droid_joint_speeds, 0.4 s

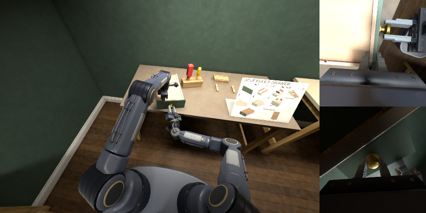R joints 32 111 51 85 138 59 139, 635 20 848, 97 25 -1, -22 86 46, 30. L joints -18 75 -22 43 1 68 115, 656 90 898, 0 0 -100, -97 -25 0, 18. Torso joints 574. Base. Camera 50 13 1582, 62 11 -78, 17 -99 0

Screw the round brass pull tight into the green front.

[0.00, 0.00, 0.00, 0.00, 0.00, 0.00, 0.00, 0.63, 0.00, 0.00, 0.00, 0.00, 0.00, 0.00, 0.00, 1.00, 0.000, 0.000, 0.000, 0.000]
